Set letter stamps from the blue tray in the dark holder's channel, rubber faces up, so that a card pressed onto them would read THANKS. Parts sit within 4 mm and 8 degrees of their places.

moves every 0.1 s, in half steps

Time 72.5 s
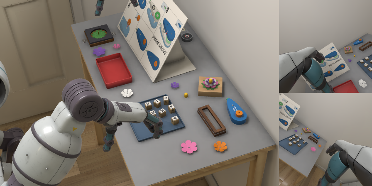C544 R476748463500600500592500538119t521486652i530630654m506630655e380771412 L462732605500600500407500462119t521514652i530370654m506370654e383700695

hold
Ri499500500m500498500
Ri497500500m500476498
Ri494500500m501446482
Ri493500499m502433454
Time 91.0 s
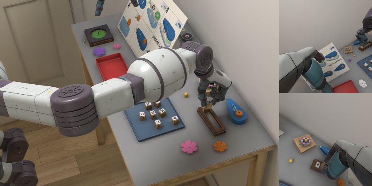C544 R541794540479597491593523529006t521539653i524576654m509555579e441719463 L462733605500600500407500462119t521514652i530370654m506370654e383700695

R506500498500492500500
R502502500
hold
R500504500
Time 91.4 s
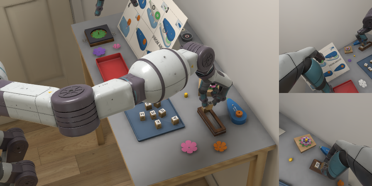C544 R542794540479597491592523530006t521539653i524576654m509555579e441719464 L462733605500600500407500462119t521514652i530370654m506370654e383700695

hold
hold
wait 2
R500506502
R500514504
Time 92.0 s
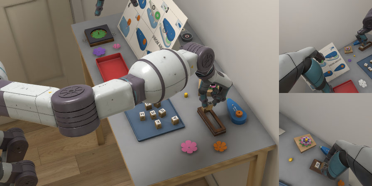C544 R541795540479597491592523530006t521539653i524576654m509555579e441719464 L462732605500600500407500462119t521514652i530370654m506370654e383700695

R498522504
R498524502
R498522502
R500518502
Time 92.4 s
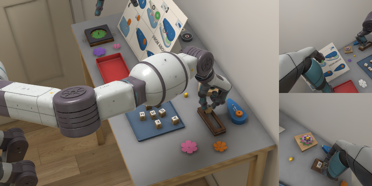C544 R541799541479597491592523530006t521539653i524576654m509555579e442721464 L462733605500600500407500462119t521514652i530370654m506370654e383700695

R500514502
R500510502
R504506502
R506502502502500496500
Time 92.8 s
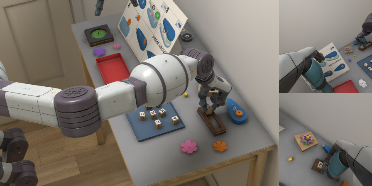C544 R542801542479597491593523530006t521539653i524576654m509555579e443721464 L462732605500600500407500462119t521514652i530370654m506370654e383700695

R500502500506500486500
R490502498510500476500
R484502496514500470500
R484502496514500470500
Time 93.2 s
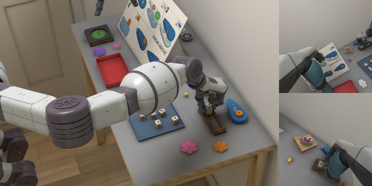C544 R541802541496600498595504531006t522539653i524576654m509555579e438723457 L462732605500600500407500462119t521514652i530370654m506370654e383700695

R488506496508500482500
R494510500504500494500
R498510502
R500508500500500500500t503513497i502488497m500501499
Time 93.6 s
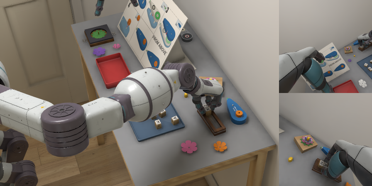C544 R540803541502600501595498531006t521539653i524576654m509555579e435725452 L462733605500600500407500462119t521514652i530370654m506370654e383700695

hold
hold
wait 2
Rt501506498i500493498
Rt500501500i500501500
